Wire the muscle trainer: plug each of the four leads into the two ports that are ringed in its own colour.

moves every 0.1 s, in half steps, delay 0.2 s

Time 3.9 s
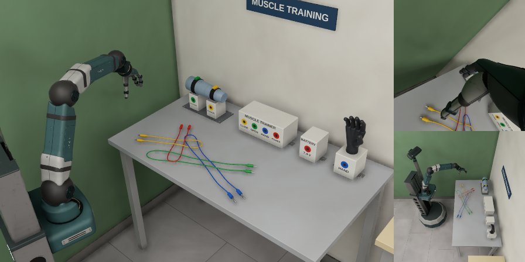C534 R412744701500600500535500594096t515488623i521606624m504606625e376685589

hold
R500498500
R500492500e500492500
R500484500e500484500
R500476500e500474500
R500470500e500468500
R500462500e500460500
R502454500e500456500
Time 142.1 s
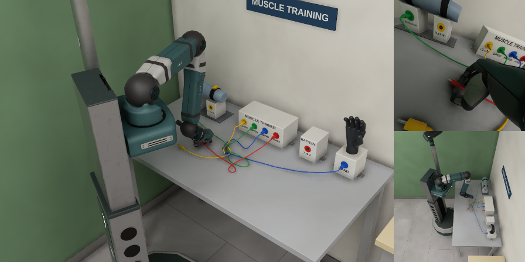C534 R488806675479593531582500557003t518533606i519557608m507543574e486672655

R500502498m500500497
R498490500t501510496i502489496m500500497
R498474500i501489495m500500497
R500452500t500506498i499492497m500500497
R508440495500504500500t501504499i497496498m500500497
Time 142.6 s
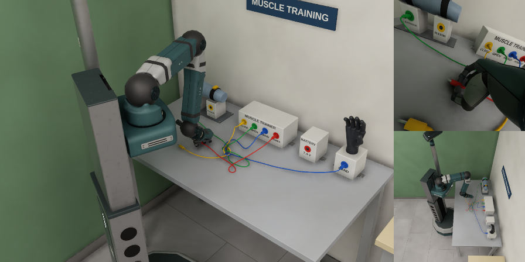C534 R488804675479593530582500557000t518535605i523556607m507544569e486670655

R536440477499516506500m500500497
R568448458499532510500m500500497
R595468441497544514500m500500497
R608486432497550516500t501506497i501494497
R614496425498552518500t501507496i501493496m500501498
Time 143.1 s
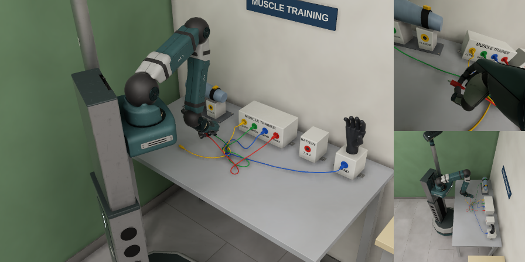C534 R500791667479592534592506539001t518534606i519557608m507544565e494655646

R617498423498554518500t501508495i501492495
R619498423499552516500t502509495i502491494
R621496423499550516500t501510495i502490494
R619498421499550516500i502489494
R619498421501548516500t501512495i502488494
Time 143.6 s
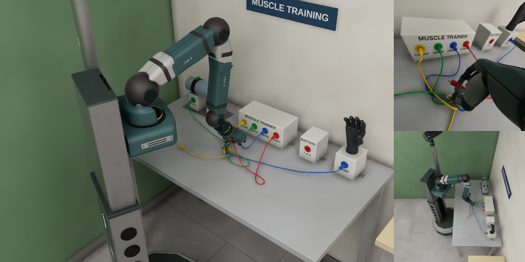C534 R529790649482589543597522494001t518535605i519557607m507545563e511650626

R619496421501546516500
R617496421501546516500
R617496421503544514500
R615498423503540514500
R612500433503536514500
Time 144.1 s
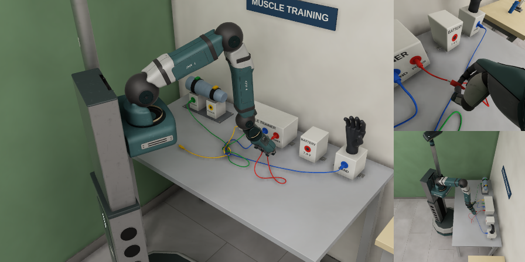C534 R560789630489585551582537456000t518535606i519556608m507545563e520649607

R606504450503532512500
R591510482503522510500
R574516513503512506500
R553518529502504502500
R535514529502502500500
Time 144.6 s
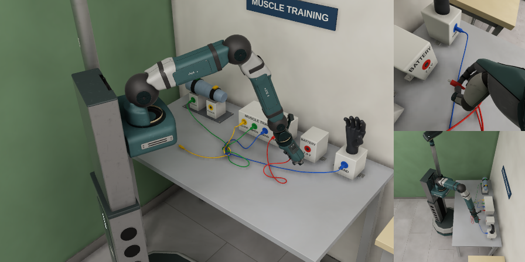C534 R585791623493583555565546439000t518535606i519556608m507545563e526658600

R518508516
R505502506500500500500t502508496i502492495
Rt501505498i501495497m500501499
hold
R502500502
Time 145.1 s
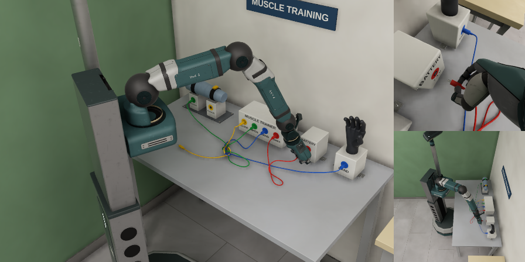C534 R590793627493582556564547439001t518535606i519557608m507545563e526662601

R511500509500500502500i501494497
R518500518499498506500
R520502522499498508500
R520502522499500508500
R518500518i501493496m500500501
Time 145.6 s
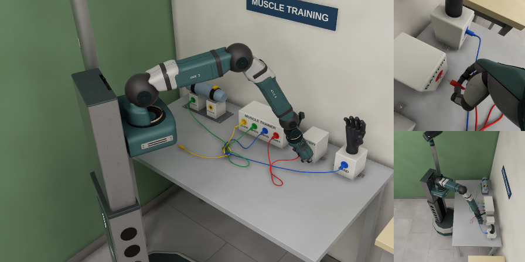C534 R592793630490583555563549439002t518534606i519557608m507546562e526665603

R513498513i501494497
R511498511
R511498509
R507500505t501505498
Rt502506497i501493496
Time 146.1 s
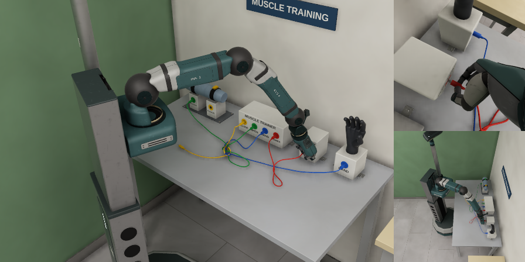C534 R596793633488582556562550439002t518534606i519557608m507546563e527669604

R502500504t502508497i501492495
Rt502509496i502490494
Rt503512494i503488493
R505500506t504519489i504482488m500499501
R507500507t504522487i505480486m500499500
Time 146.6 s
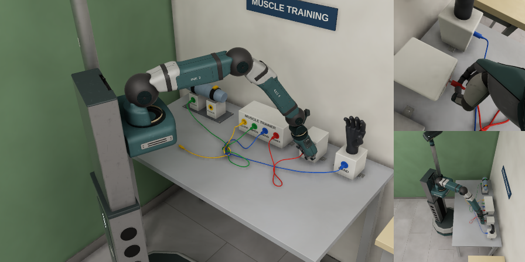C534 R596793633488582556562550439001t517535606i519556607m507546563e527669604

R509498509500498500500
R511498511i505480485
R511498511
R513498513500500500500i505479485
R515496515
